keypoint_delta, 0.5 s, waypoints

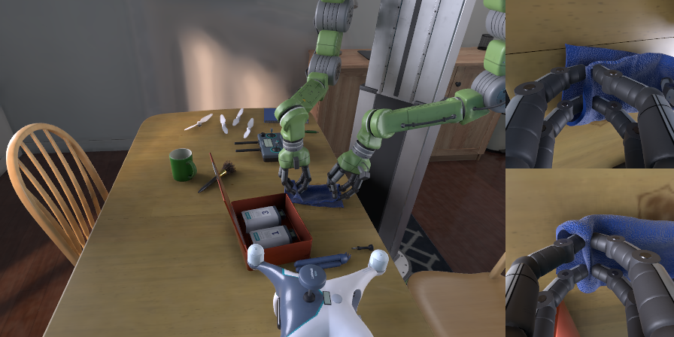R 139 635 871, 12 99 1, 99 -12 7, 1, tips 18 -11 147, 18 7 148, -18 9 148, -18 -8 148. L 265 637 846, -35 94 -1, -94 -35 -3, 1, tips 19 7 147, 18 -9 147, -18 -8 147, -18 8 147. Camera 672, 0 54 84, 100 0 0

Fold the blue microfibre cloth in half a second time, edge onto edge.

R487496501520497499511496496t500532481i500457467m500457468r500544467 L488490485522510506515504503t500469479i500544469m500543467r500459469
